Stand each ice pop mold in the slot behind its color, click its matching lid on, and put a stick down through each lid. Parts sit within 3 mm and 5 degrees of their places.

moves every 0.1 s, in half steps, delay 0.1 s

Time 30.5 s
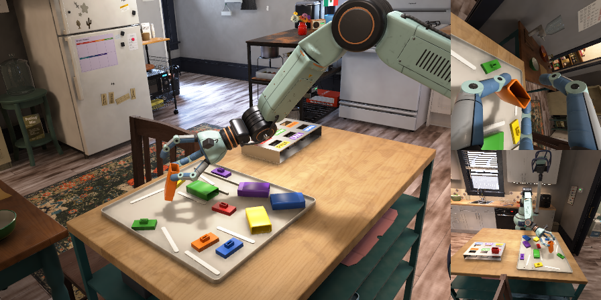C524 R459609475407534484468452582056t500463647i530517646m468519647e568526453

R520480526500502500500t500504499i498499500m504495499
R540462554500506500500t500508498i494497498m508493497
R556460575501510498500i494496498
R564470584501512498500i495497498m509492497
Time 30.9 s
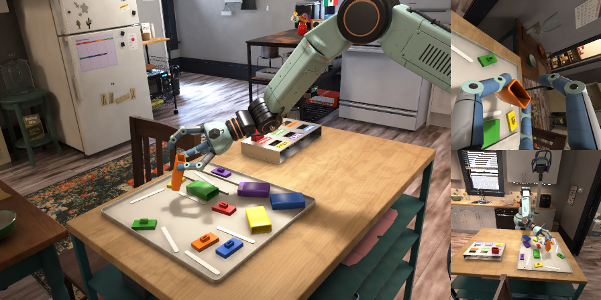C524 R465604483407534487471452583053t500464646i527515645m469519646e572523455

R566476590501514498500m507492498
R566480592502516497500
R567482591502518497500
R567482591502520497500
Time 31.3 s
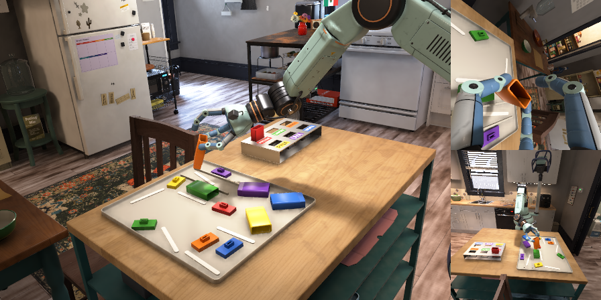C524 R479600503407536498479452585050t500464646i523513644m469520646e581517460

R566484590502520497500
R566482590502522497500
R567482588502522497500m506491498
R567482591502522497500
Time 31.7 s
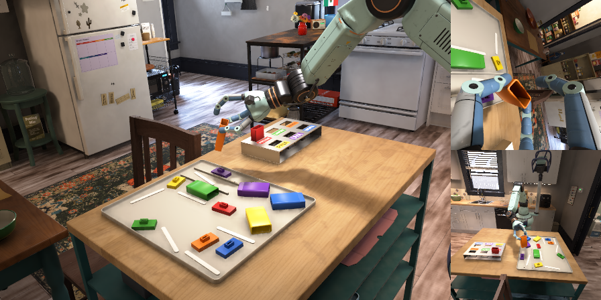C524 R494596523408538512491451587050t500464646i523513644m469520646e589514464

R566482592502524497500
R564482589502524497500
R566482590503524495500
R567482591503524495500
